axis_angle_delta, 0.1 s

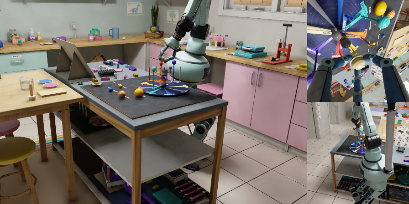R -109 -485 968, -50 -17 -85, -79 -30 53, 30, tips 0 -23 146, 20 11 146, -20 11 146. Base. Camera 638 -2156 1331, -41 85 -34, 90 44 2

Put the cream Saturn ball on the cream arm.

position: 4.4 2.6 0.2; rotation: 0.42 0.13 0.90 0.9; gripper: 1.6; thumb: 0.0 0.7 -0.3; index: -0.8 -0.6 -0.4; middle: 0.8 -0.6 -0.4
